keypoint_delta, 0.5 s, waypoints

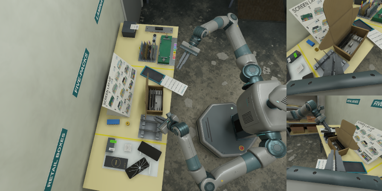R 162 1133 605, -51 50 -70, -81 0 59, 6. L -1 1220 270, -52 74 42, 72 11 69, 6. Base. Camera 1360, -7 94 34, 100 7 0

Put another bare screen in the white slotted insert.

R500500500503500498496500503 L536532461447474480455475446 B500500500
